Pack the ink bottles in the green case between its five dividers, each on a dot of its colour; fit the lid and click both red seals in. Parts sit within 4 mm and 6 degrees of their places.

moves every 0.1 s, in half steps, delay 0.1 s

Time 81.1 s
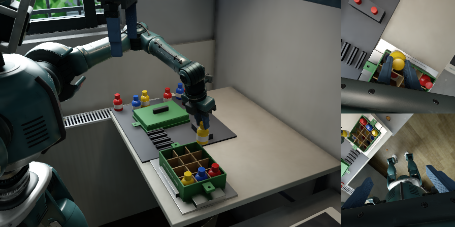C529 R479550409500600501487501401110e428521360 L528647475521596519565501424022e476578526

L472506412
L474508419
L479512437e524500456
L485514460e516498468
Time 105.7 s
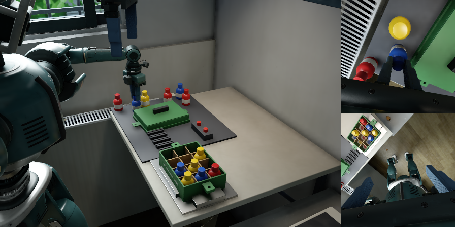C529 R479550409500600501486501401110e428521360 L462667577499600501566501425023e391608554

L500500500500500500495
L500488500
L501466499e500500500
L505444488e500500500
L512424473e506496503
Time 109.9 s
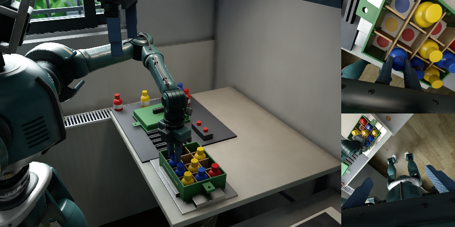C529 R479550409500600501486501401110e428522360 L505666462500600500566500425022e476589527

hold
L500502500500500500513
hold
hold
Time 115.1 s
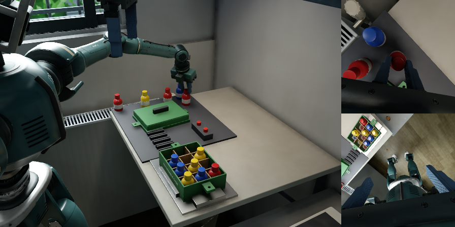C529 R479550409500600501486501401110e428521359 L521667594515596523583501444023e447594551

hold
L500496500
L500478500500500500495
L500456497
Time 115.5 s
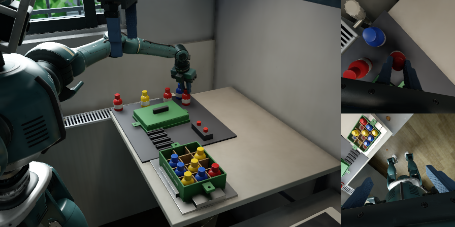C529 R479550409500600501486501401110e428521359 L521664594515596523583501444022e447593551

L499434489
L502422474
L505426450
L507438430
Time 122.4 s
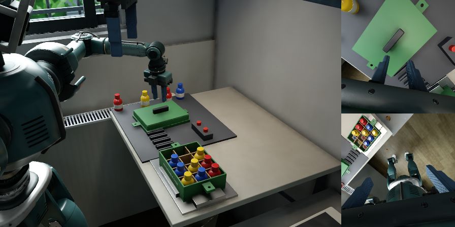C529 R479550409500600501486501401110e428522360 L487654556503600506583501444035e412598559

L456504593497500503500e460516496
L457506591497500503500e466510496
L456506590496500504500
L457508588494500503500
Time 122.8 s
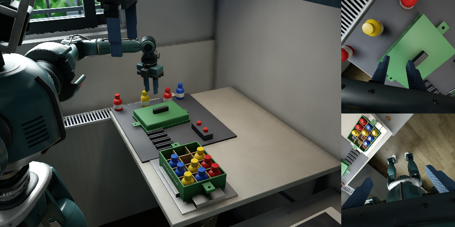C529 R479550409500600501486501401110e428521359 L479655574501600503583501444035e404601558

L458512584
L469516567499500501500
L479516543
L491512522
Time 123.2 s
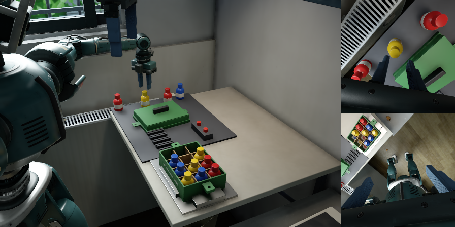C529 R479550409500600501486501401110e428521360 L471658589500600501583501444035e403600558

L496504507
hold
L500500500499500501500
hold
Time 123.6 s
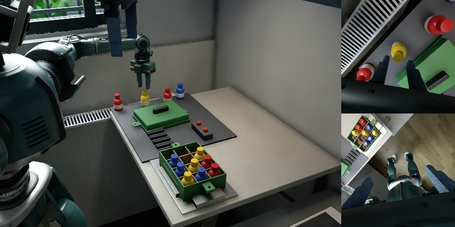C529 R479550409500600501486501401110e428521360 L471658589499600500583501444035e403600558

hold
L501510499
L501522499
L501528499
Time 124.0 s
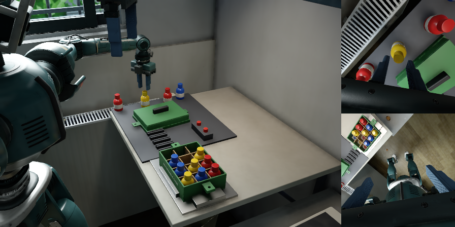C529 R479550409500600501486501401110e428521360 L471661589499600500583501444035e404600558

L501528501
L501526501
L500522500e503508500
L500512500
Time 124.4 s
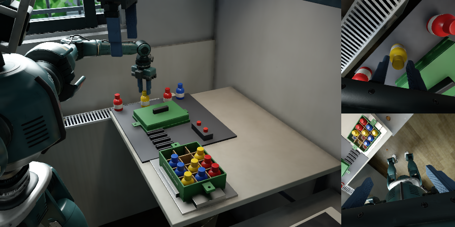C529 R479550409500600501486501401110e428521360 L471667589499600500583501444035e405601558

hold
hold
L499500499500500500483
hold
hold
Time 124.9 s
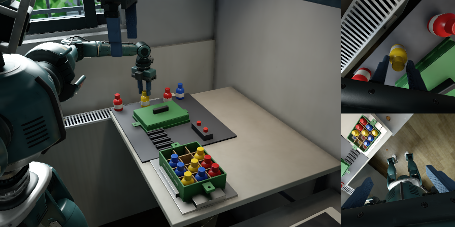C529 R479550409500600501486501401110e428522360 L471667589499600500583501444026e404601558

hold
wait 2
L500498500500500500495
L501480499
L504460493
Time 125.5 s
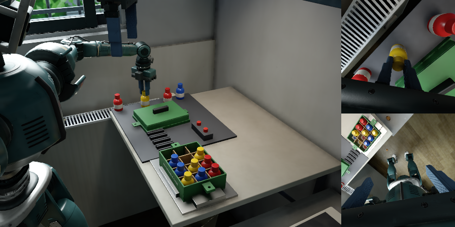C529 R479550409500600501486501401110e428522360 L471665589499600500583501444022e404601558

L510444474
L518436451
L525444431
L529458421
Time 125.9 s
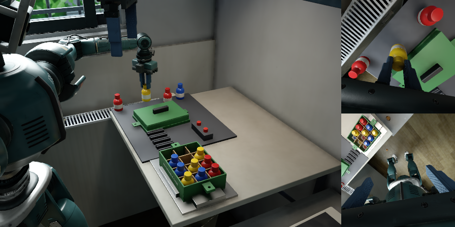C529 R479550409500600501486501401110e428522360 L476652577499600501583501444022e403600558

L533470414500500500500e513504501
L533478411
L533484408
L534488406
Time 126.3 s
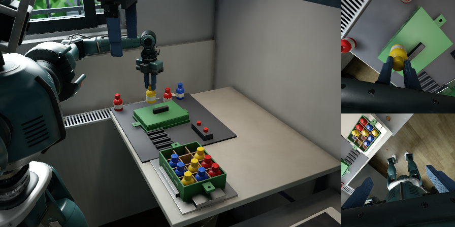C529 R479550409500600501486501401110e428521359 L483647557499600501583501444022e408599558

L535492405
L535494405
L534498404
L535498405
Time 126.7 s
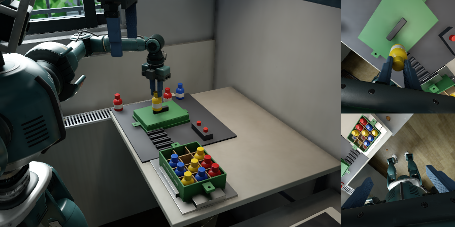C529 R479550409500600501486501401110e428521359 L490646539499600501583501444022e418596559

L535500405
L535500405
L534500404
L534500406
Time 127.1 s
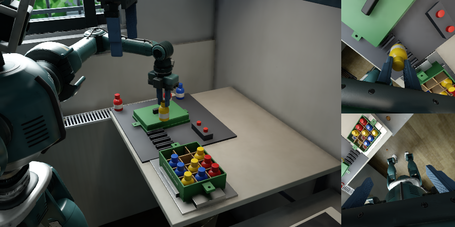C529 R479550409500600501486501401110e428521359 L497647518499600501583501444022e433591556

L534500406e577476472
L533502411e579476467
L533500411e575476463
L531504412
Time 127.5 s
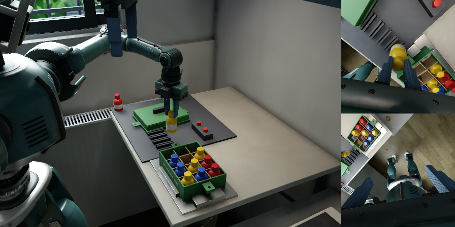C529 R479550409500600501486501401110e428521360 L505647495499600501583501444022e451586549

L533504414
L529508418
L523512437
L515514460
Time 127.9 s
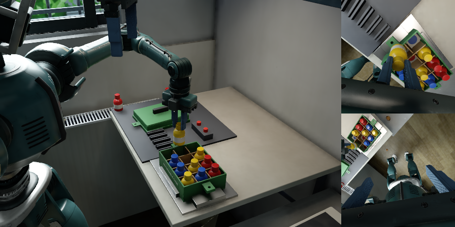C529 R479550409500600501487501401110e428522360 L511649480499600501583501444022e465584539

L508508483
L501502496
hold
hold
L500510500
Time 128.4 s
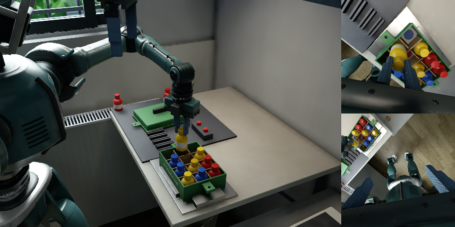C529 R479550409500600501487501401110e428522360 L511650478500600501583501444022e467584537

L500520500
L500530500
L500538500
L500548500
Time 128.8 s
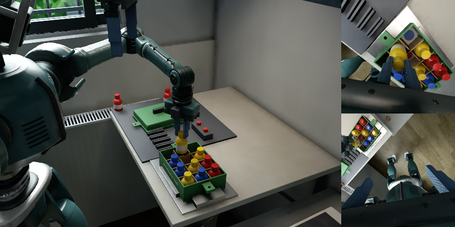C529 R479550409500600501486501401110e428522360 L511655478499600501583501444022e468587537

L500550500
L499544501e504512498
Re499496499 L500532500e504504496
L501518499
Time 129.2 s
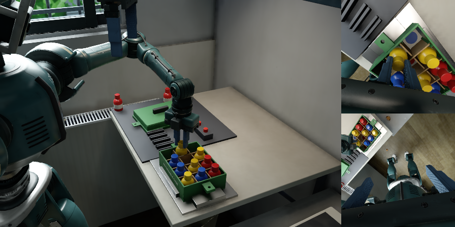C529 R480550409500600501486501401110e428521359 L511665478499600501583501444022e469589536

hold
hold
hold
L500502500500500500513
hold
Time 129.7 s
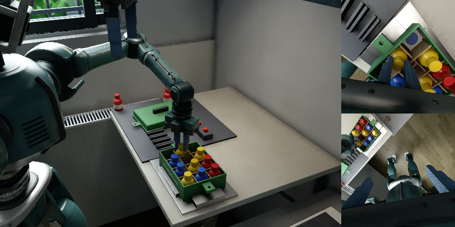C529 R479550409500600501486501401110e428521360 L511666478500600501583501444022e469590535

hold
hold
hold
hold
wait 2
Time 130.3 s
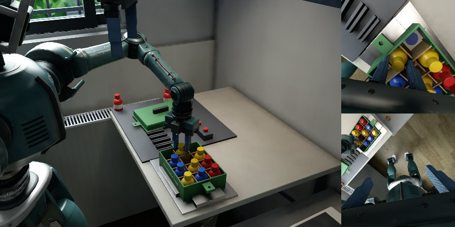C529 R479550409500600501486501401110e428521360 L511667478500600501583501444035e469590535

L499488501
L499466501
L498456523
L494462563
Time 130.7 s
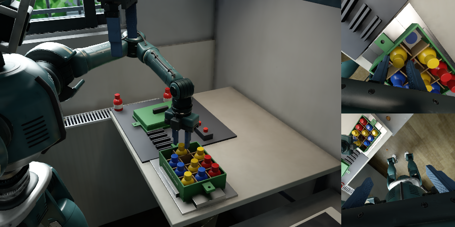C529 R479550409500600501486501401110e428521360 L511661480500600501583501444035e467588538

L490474591
L489484601
L488490602
L488494605
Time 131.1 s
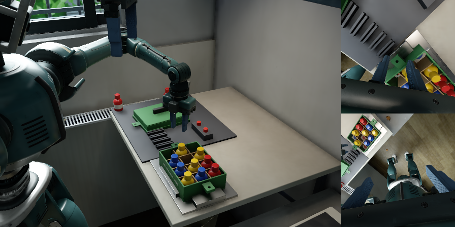C529 R479550409500600501486501401110e428521360 L509656504500600500583501444035e452589548

L488496605
L488498608
L488498605
L488500605
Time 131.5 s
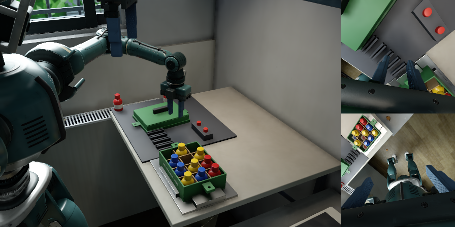C529 R479550409500600501486501401110e428521360 L506656524500600500583501444035e438592555

L488500608
L488500608
L489500607
L488500605
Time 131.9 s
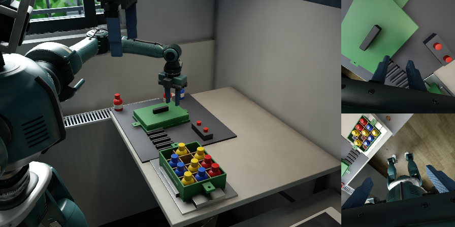C529 R479550409500600501486501401110e428521360 L503656551499600500583501444035e430593557

L488502605
L489502604
L490502602
L489502601
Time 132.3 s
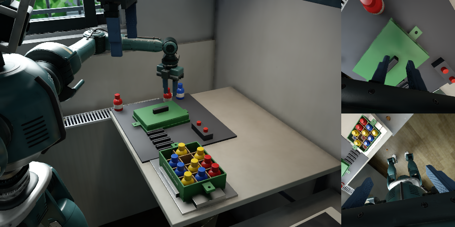C529 R479550409500600501486501401110e428521360 L501656571499600500583501444035e428593557

L487504600
L490506597
L491510584
L494512563e532494491
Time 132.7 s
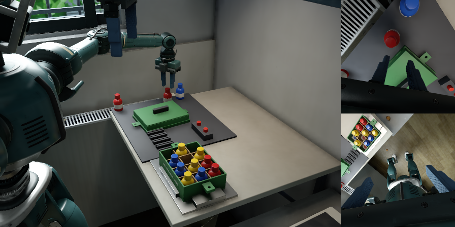C529 R479550409500600501486501401110e428521360 L499657592499600500583501444035e434593556

Re500500500 L497510538e525492493
L499504516
hold
hold
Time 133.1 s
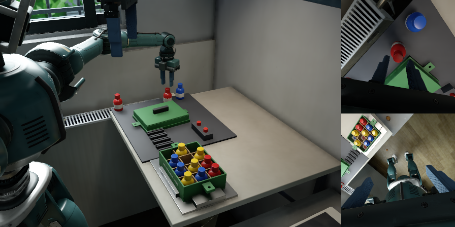C529 R479550409500600501486501401110e428521360 L498659597499600500583501444035e437592555

hold
L500512500
L500524500500498500500
L501528499
L500528500
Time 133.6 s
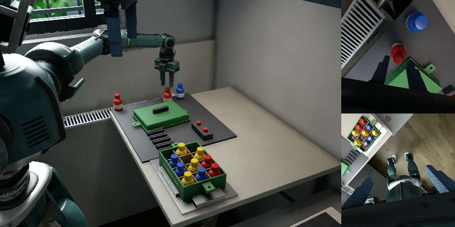C529 R479550409500600501486501401110e428521360 L498662597499600501583501444035e438593555

L500528500
L500524500
hold
L500502500
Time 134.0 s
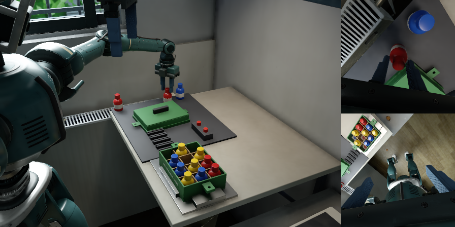C529 R479550409500600501486501401110e428521360 L498667597499600501583501444035e439594555

L500500500
L500500500500500500483
hold
hold
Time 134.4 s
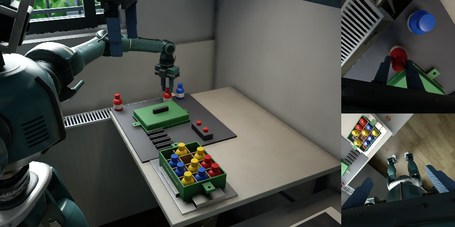C529 R479550409500600501486501401110e428521360 L498667597499600501583501444023e439594554

L500500500
hold
L500500500500500500494
L500488500
L500466500
L501440493
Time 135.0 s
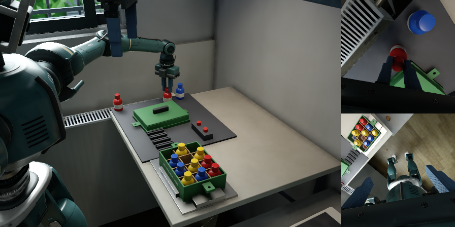C529 R479550409500600501486501401110e428521360 L498664597499600501583501444022e438593555

L505420477
L505418456
L510430433
L512448416
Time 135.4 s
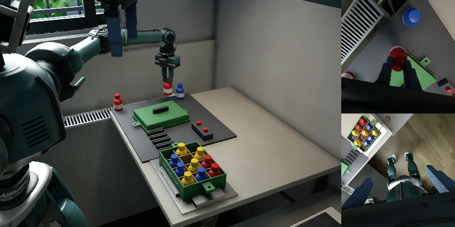C529 R479550409500600501486501401110e428521360 L499649590499600501583501445022e431592557

L514460405
L514470399
L515478395
L514486393
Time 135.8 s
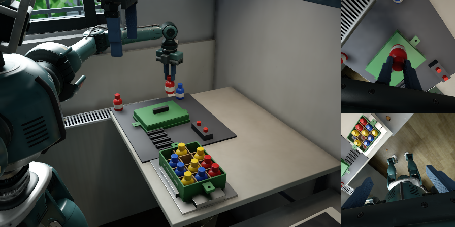C529 R479550409500600501486501401110e428521360 L503640566499600502583501445022e428592557

L516490390
L516494390
L516496390
L516498390
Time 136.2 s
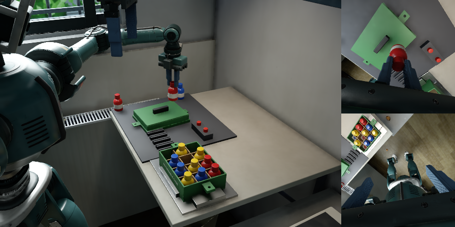C529 R479550409500600501486501401110e428521360 L506639542500600501583501445022e433591556

L515498392e540482485
L516500390e546476482
L515500389
L515500392
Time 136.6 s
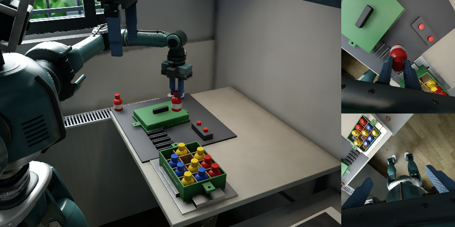C529 R479550409500600501486501401110e428521360 L509639518500600501583501445022e443587553

L516498390
L516500390
L516500390
L515502392e567482450
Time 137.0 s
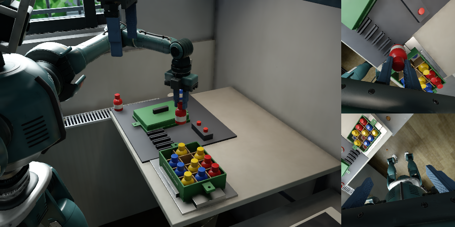C529 R479550409500600501486501401110e428521360 L513639494499600501583501445022e458583544

L515506395e564478445
L514518402
L513532409
L510542430
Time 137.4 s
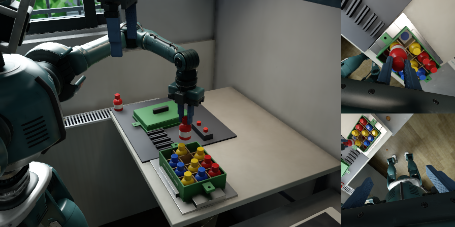C529 R479550409500600501486501401110e428521360 L515642474499600501583501445022e472581532

L505546462
L502536486
hold
L499502501
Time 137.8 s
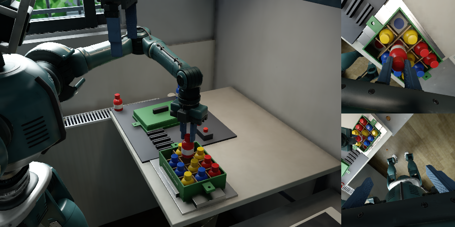C529 R479550409500600501487501401110e428521360 L516650466500600501583501444022e475584528

hold
hold
L500508500
L500520500
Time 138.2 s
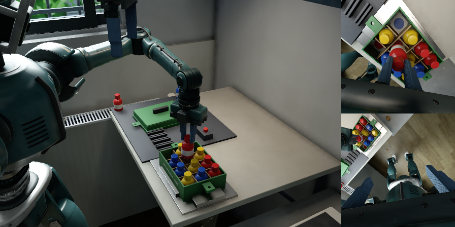C529 R479550409500600501486501401110e428521360 L516652467500600501583501444022e475584528

L500532500
L500538500
L499546501
L500550500e505514494
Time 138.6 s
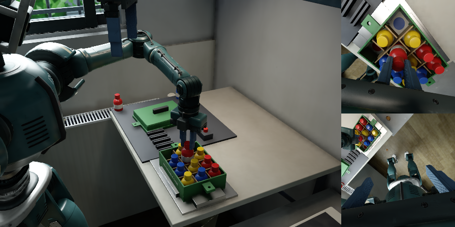C529 R479550409500600501486501401110e428521360 L516659467500600501583501444022e476588527

L500544500
L500532500
L500516500
L500504500
